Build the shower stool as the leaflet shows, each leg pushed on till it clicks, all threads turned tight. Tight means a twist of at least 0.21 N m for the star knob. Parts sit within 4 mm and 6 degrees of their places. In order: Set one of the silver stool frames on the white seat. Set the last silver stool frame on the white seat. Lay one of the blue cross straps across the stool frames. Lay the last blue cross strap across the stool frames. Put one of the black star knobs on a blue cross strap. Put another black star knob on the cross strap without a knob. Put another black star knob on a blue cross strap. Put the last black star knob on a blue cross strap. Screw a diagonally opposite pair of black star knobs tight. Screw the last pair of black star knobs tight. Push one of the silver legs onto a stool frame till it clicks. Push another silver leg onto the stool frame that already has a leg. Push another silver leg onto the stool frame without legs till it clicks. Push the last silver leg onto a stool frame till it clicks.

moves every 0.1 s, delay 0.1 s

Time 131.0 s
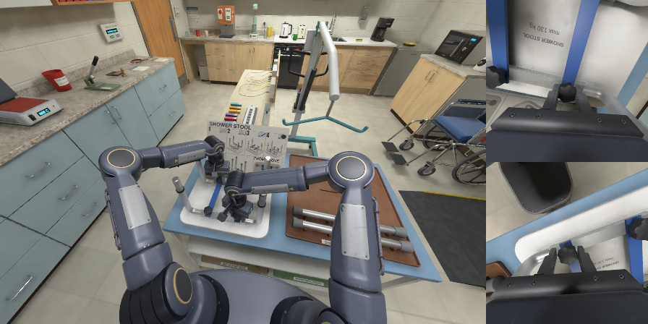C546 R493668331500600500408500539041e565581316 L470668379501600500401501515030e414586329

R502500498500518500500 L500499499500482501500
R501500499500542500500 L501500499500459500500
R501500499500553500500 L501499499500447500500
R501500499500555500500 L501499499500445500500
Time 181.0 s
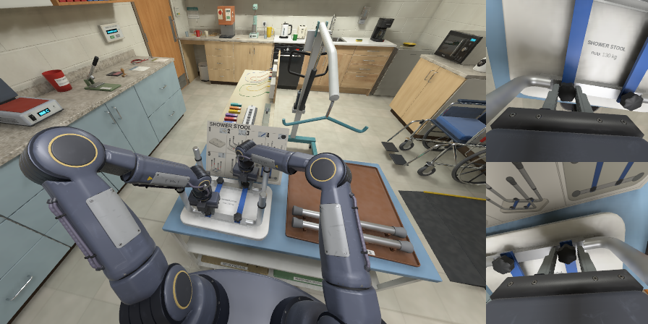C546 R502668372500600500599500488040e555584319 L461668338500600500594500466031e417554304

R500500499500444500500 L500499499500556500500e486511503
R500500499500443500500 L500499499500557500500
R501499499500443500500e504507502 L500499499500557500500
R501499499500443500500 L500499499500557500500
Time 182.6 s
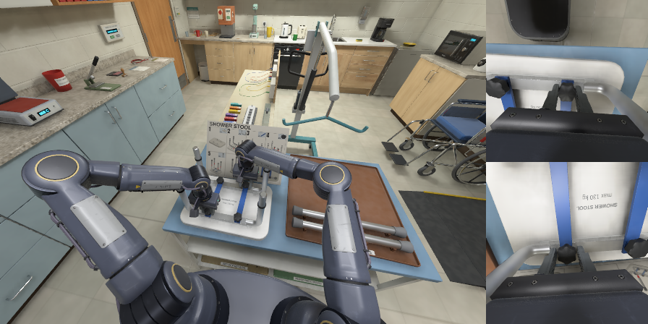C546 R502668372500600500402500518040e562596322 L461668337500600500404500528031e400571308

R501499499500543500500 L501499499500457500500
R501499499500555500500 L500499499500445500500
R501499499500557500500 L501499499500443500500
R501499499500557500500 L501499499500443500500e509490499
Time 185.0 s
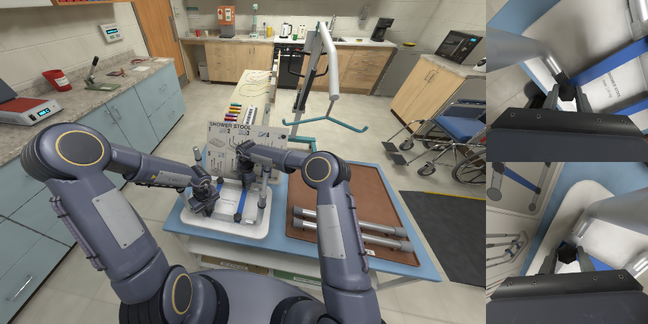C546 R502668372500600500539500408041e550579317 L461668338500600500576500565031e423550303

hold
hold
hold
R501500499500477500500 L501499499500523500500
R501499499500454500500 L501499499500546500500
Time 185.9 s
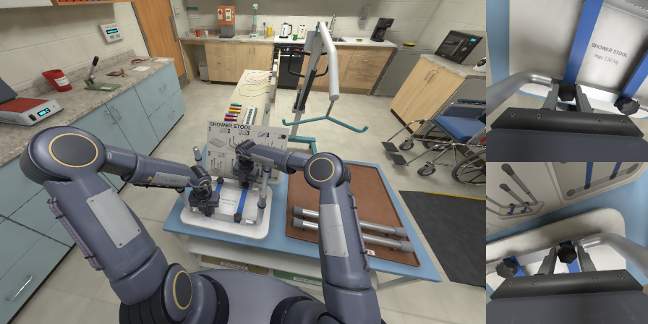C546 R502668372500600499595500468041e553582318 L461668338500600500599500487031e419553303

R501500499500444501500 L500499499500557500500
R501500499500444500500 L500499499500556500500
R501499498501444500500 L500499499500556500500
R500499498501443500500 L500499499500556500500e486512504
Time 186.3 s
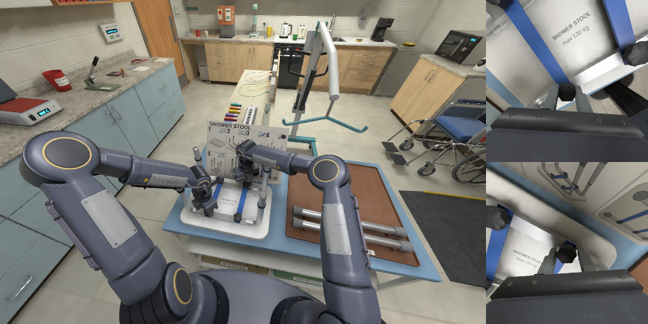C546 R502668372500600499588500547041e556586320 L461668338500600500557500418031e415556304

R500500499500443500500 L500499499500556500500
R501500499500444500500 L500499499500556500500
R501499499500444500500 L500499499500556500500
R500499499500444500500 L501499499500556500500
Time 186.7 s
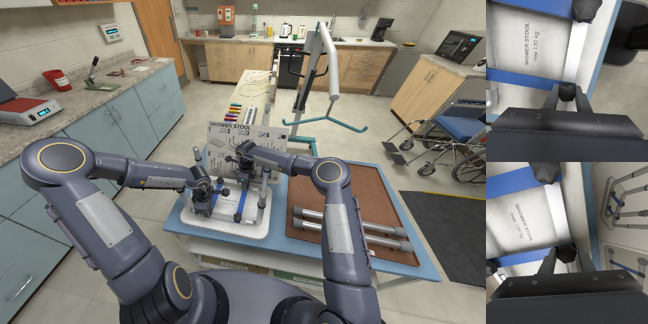C546 R502668372500600500514500599041e559591321 L461668338500600500468500405031e408561306

R500499499500444500500 L501499499500556500500
R501499499500443500500 L501499499500557500500
R501499499500443500500 L501499499500557500500
R501500499500443500500 L501499499500557500500e488515503
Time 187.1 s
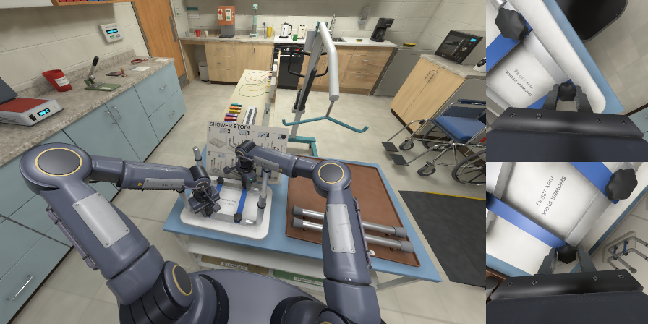C546 R502668372500600500445500584041e560593322 L461668338500600500414500449031e405565306

R501500499500444500500 L501499499500557500500
R501499499500447500460 L501498499500554500510
R501499499500464500500 L501498499500536500500
L501498499500512500500
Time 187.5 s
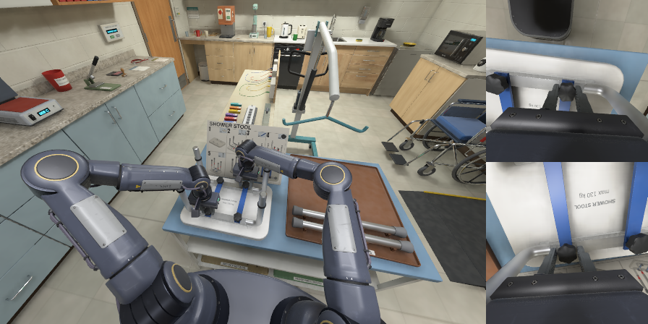C546 R502668372500600500402500522041e562596322 L461668337500600500403500525031e401570307

R501499499500508500500 L500499499500482500500
R501499499500525500500 L500500499500457500500
R501499499500532500500 L501499499500446500500e508490499
R501499499500532500500 L501499499500444500500
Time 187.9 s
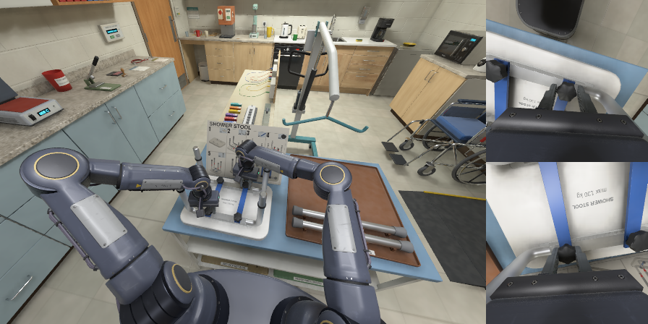C546 R502668372500600500410500543031e562596322 L461668338500600500402500480041e402567307

R501499499500533500500 L501499499500443500500
R501499499500532500500 L501499499500444500500
R501499499500532500500 L501499499500444500500
R501499499500532500500 L500499499500444500500
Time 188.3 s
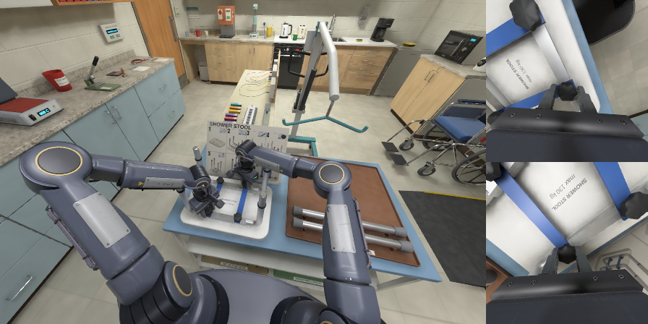C546 R502668372500600500435500576031e561595322 L461668338500600500440500420041e406563306

R501499499500533500500 L500499499500443500500
R501499499500532500500 L501499499501444500500
R501499499500533500500 L501499499501443500500
R501499499500533500500 L501499498500443500500
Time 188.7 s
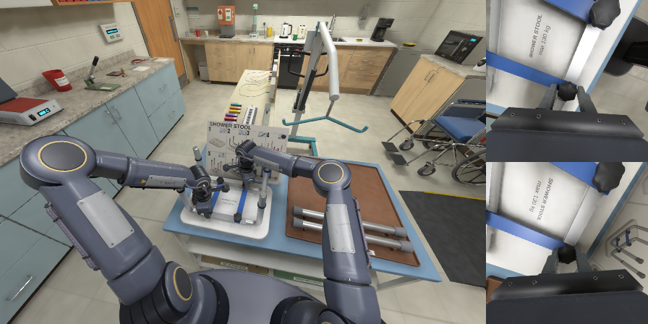C546 R502668372500600500483500599031e560592322 L461668338500600500528500404041e412557305

R501499499500533500500 L501499499500444500500e508494500
R501499499500533500500 L501499499500444500500
R501499499500532500500e495493498 L500500499500444500500
R501499499500532500500 L500499499500444500500
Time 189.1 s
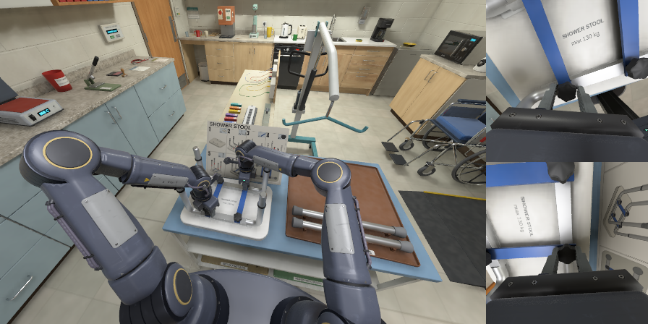C546 R502668372500600500525500597031e559591321 L461668338500600500585500447041e415555304

R501498499500532500500 L500499499500443500500
R501498499500532500500 L501499499500444500500
R501498499500532500500 L501499499500445500500
R501498499500531500500 L501499499500447500460
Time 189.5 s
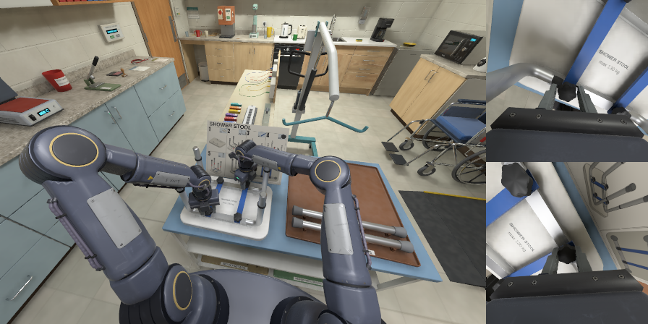C546 R502668372500600500566500575031e558588320 L461668338500600500597500526041e420552303

R501498499500522500500 L501499499500464501500
R501498499500512500500
R501498499500513500500 L500499499500515500500
R501498499500519500500 L500499498500537500500
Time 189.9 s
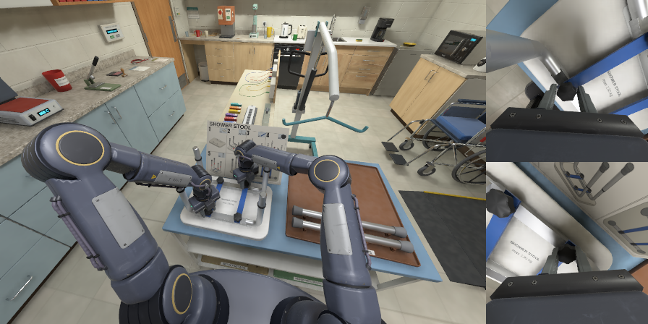C546 R502668372500600500585500552031e557587320 L461668338500600500579501561034e423550303

R501498499500522500500 L501499499500547500500
R501498499500523500500 L501499499500550500500
R501498499500523500500 L501499499500549500500
R501498499500523500500 L501499499500549500500
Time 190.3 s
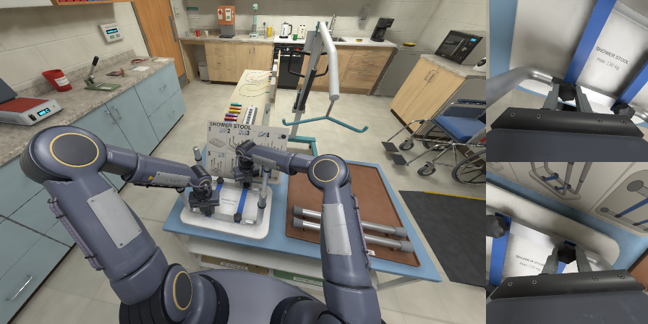C546 R502668372500600500597500522031e556586320 L461668338500600500600500498030e420552303

R501498499500522500500 L500499499500548500500
R501498499500523500500 L500499499500550500500
R501498499500523500500 L500499499500549500500
R501498499500523500500 L500499499500548500500
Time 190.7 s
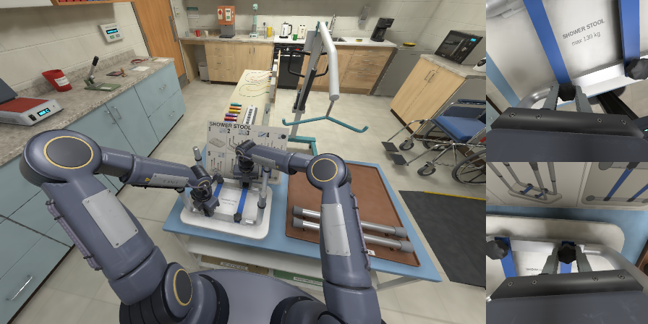C546 R502668372500600500599500489031e555584319 L461668338500600500574500433030e416555304

R501498499500523500500 L500499499500549500500e487511503
R501498499500522500500 L501499498500546500500
R501498499500516500500 L501499498500532500500
R501498499500509500500 L501499498500517500500
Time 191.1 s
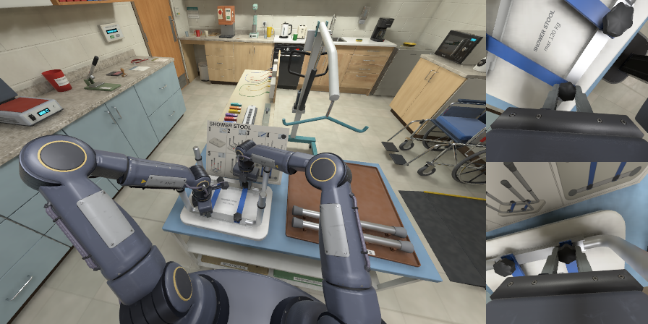C546 R502668372500600500592500460031e554583318 L461668338500600500519500402030e411558305

R500498499500505500500
hold
hold
R500498499501513500500
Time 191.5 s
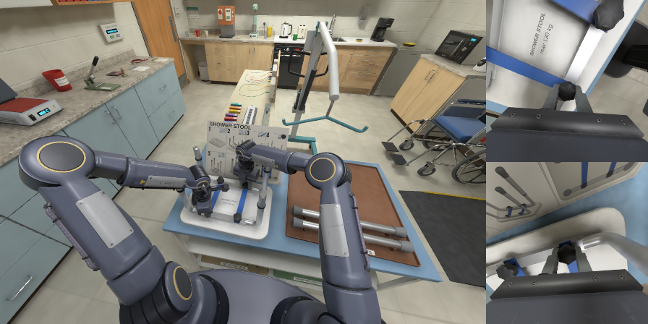C546 R502668372500600499589500455031e553583318 L461668338500600500512500401030e410559305

R500498499501525500500
R499498499500530500500
R499498499500528501500
R499498499500520501500
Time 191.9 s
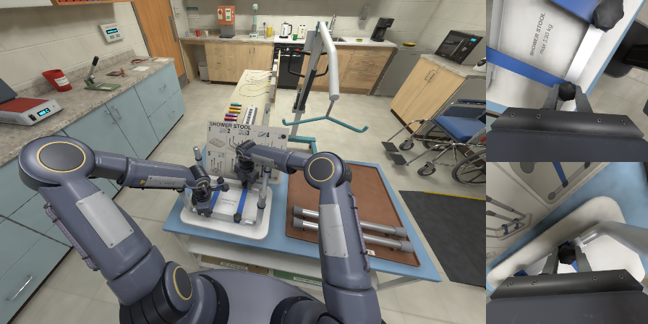C546 R503668372500600500571500429030e552581318 L461668338500600500511500401030e410559305

R499498499500512501500
hold
hold
hold
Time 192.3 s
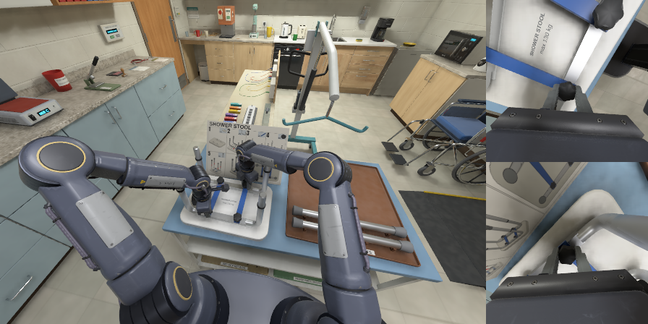C546 R503668372500600500561500421030e552581317 L461668338500600500511500401030e410559305

hold
hold
R498498499500502500515 L502499498500501500515
hold
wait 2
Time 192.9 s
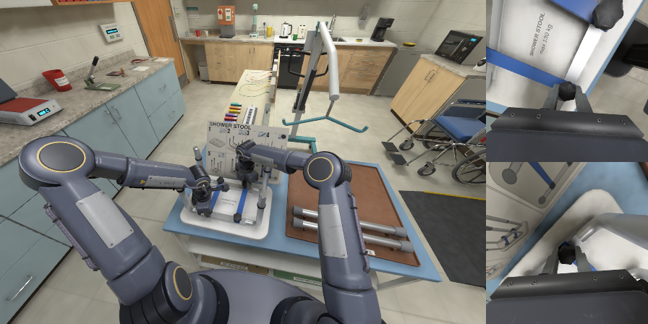C546 R503668372500600500560500420030e551581317 L461668338500600500510500401036e410559305

L501499499500501500500
hold
R501493499 L500493500
R501481499 L500481499
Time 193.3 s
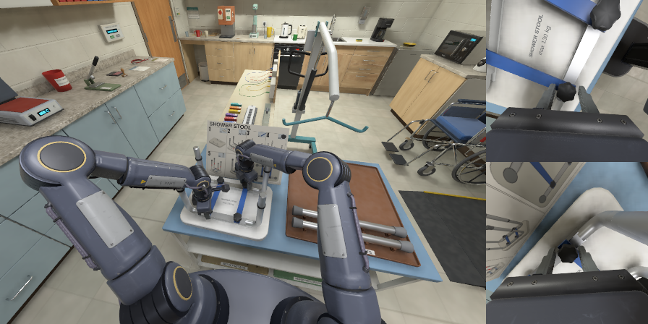C546 R502668372500600500559500419045e551581317 L461668337500600500509500400045e411559305

R501473498 L501473499
R501474498 L501474498
R501482499 L500481499
R501491499
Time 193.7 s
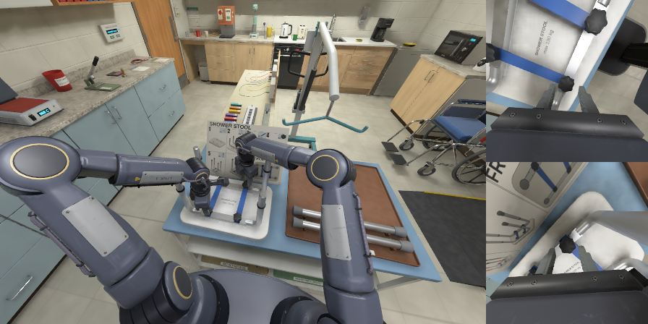C546 R502658372500600500559500419045e552577316 L461658338500600500509500400045e411554299

hold
L501499499
hold
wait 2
R502492487500495500500 L499489490502500504500
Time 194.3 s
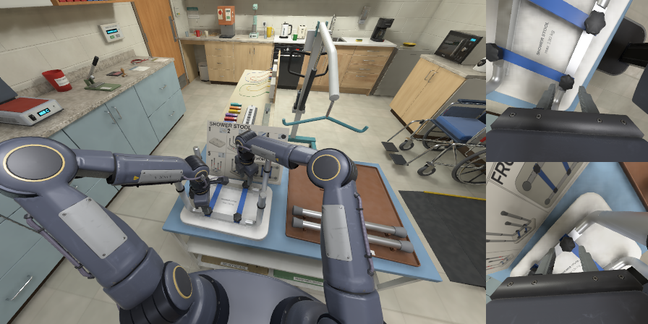C546 R502657372500600500559500419045e552576315 L461656338500600500509500400045e411553297

R503484475499489500500e510481489 L497479481504501508500
R506478467498485500500e513478486 L490471471507502512500
R507476467496482500500e514480486 L479468468509502515500
R510475470496481499500e515484486 L465470474510502515500
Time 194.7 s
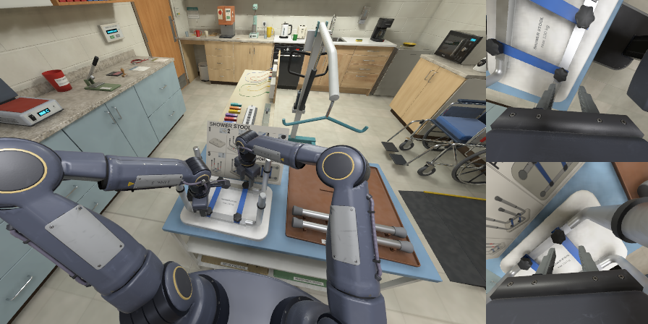C546 R503651364500600498569499428045e556569311 L459649331490599506507507400045e415546286

R513475473496481498500 L454475485510502513500
R517476475496480498500 L446479495510502512500
R520476478496481498500 L445482502510501511500
R524478480495481498500 L443484507511500509500
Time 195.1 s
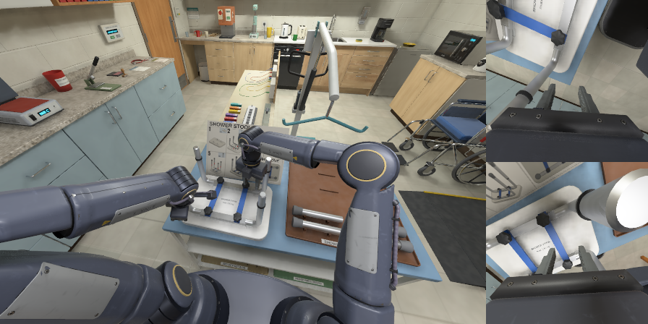C546 R508641352503600493587494451045e562562305 L441638325472593521502523403045e429536256

R526479482495481497500 L444485511511500508500
R528481484495481497500 L445485513511500506500
R531484485495480496500 L444485514512499505500e514498497
R533488487495481496500 L446486514512498503500e508497504
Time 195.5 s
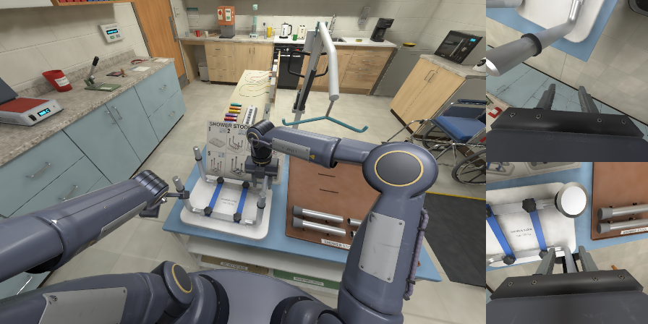C546 R519632345510599488597488478045e569558299 L417632329462585536498538407045e439535245

R534490488495481496500 L448486514511497501500e500498509
R535493488495481496500 L456489512509498500500
R536496489494482496500 L465491509506498500500
R535500489494482496500 L477493506504498500500
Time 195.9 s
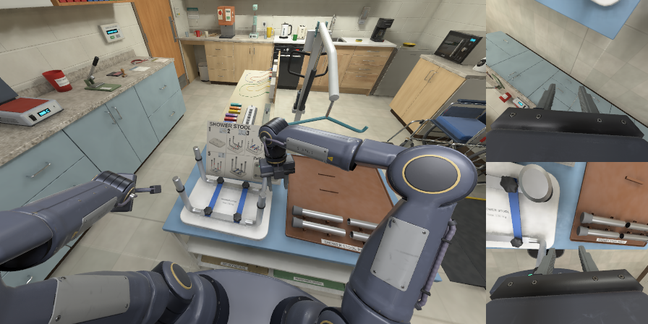C546 R533628340519597485598482507045e576555294 L396627335459578547500551414045e440535248

R535504490494482495500 L485495504
R535507489494481495500 L492497501
R534510490494481495500
R532513489493482495500
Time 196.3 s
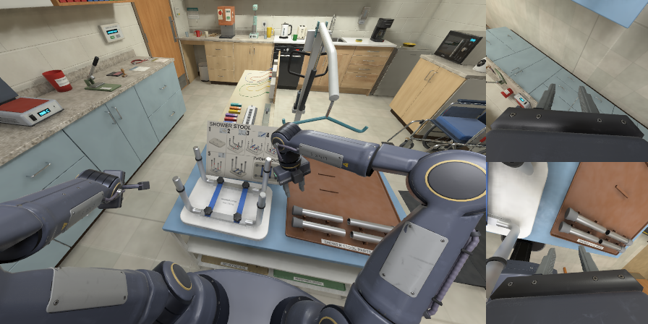C546 R548630335529594483591478534045e582555289 L389625337459577549502554416045e437535249

R529515490493483495500
R528517490493482495500
R526520490493482496500
R524522490492482496500
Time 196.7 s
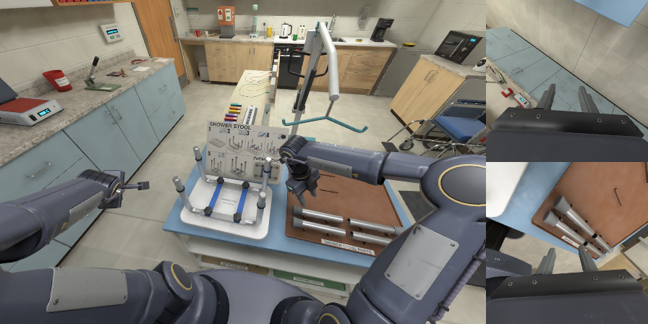C546 R562637331542589483574477563045e587556287 L389625337458577549502554416045e437535250

R521523490492483495500
R520524491492483495500
R518526491492483496500
R516527492492483496500e507514511
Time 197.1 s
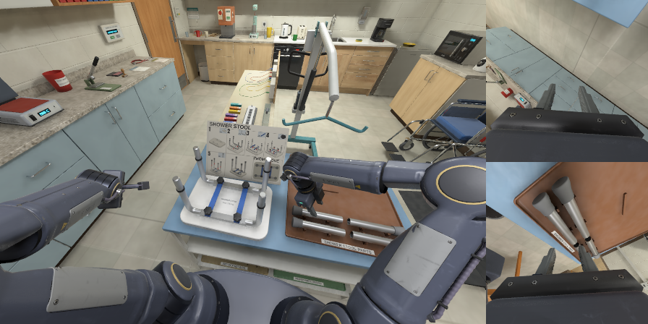C546 R570646328551585484557481580045e589558289 L389625337458577549502554416045e437535250

R515529492491483496500
R512529494492485496500
R510527495493487497500
R507522497495490498500
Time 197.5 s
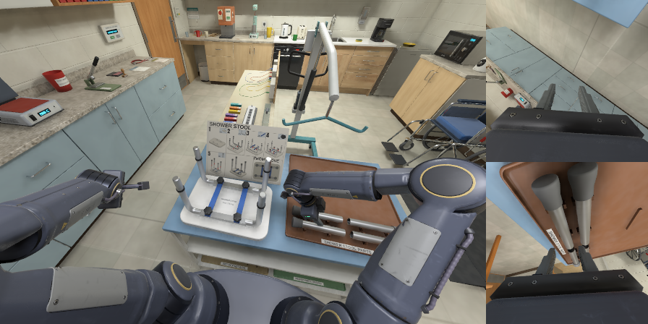C546 R576659325559580487535489593045e591564294 L389625337458577549502554416045e437535250

R505515498497494499500
R502507498
hold
R500499499500500500500
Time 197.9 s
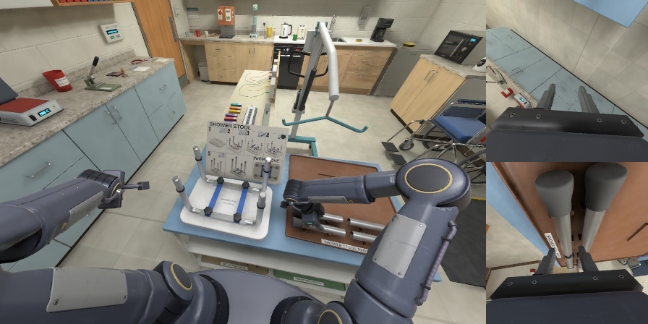C546 R579666324562578489525494597045e591568298 L389625337458577549502554416045e437535249

hold
hold
R505508497
R509517495
R511523494
